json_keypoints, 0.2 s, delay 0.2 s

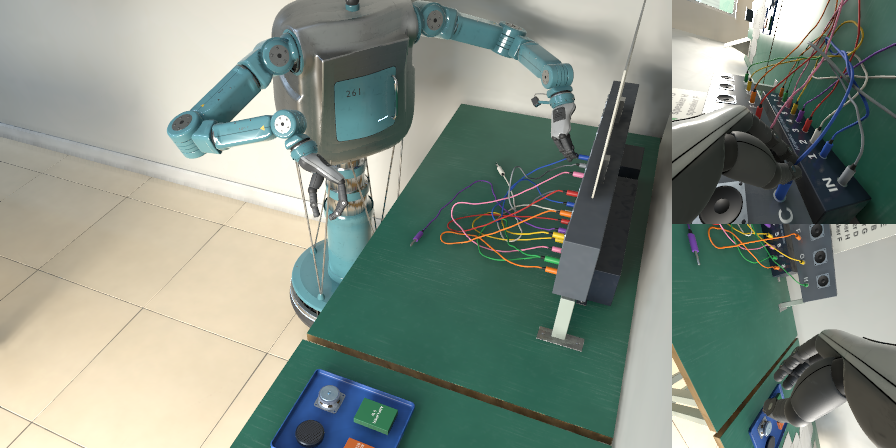R 483 -317 227, 38 -37 -85, 69 72 0, 24, tips 15 27 124, 21 67 125, 4 66 125. L 526 425 160, 43 30 -85, -58 81 0, 0, tips 17 -39 125, 22 -53 126, 5 -49 123. Base. Camera 1545 -815 1114, -70 35 -62, 47 88 -4
{"right": {"points": [436.6, -272.9, 328.6, 467.4, -333.2, 227.0, 497.8, -301.2, 226.9], "thumb": [15.0, 27.3, 124.4], "index": [21.1, 66.7, 125.4], "middle": [4.0, 66.2, 125.4]}, "left": {"points": [474.4, 388.6, 262.3, 520.0, 433.0, 160.1, 531.7, 416.8, 160.2], "thumb": [16.8, -39.0, 125.2], "index": [22.0, -53.1, 126.4], "middle": [4.8, -49.2, 123.3]}, "base": [0.0, 0.0, 0.000]}

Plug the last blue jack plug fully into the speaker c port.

{"right": {"points": [438.9, -271.0, 328.1, 469.4, -331.6, 226.6, 499.9, -299.5, 226.3], "thumb": [14.8, 27.2, 124.4], "index": [21.1, 66.6, 125.5], "middle": [4.0, 66.3, 125.4]}, "left": {"points": [479.8, 393.7, 261.6, 526.1, 439.3, 160.2, 537.8, 423.1, 160.3], "thumb": [15.8, -45.0, 123.2], "index": [21.0, -47.1, 124.4], "middle": [3.8, -52.0, 125.2]}}
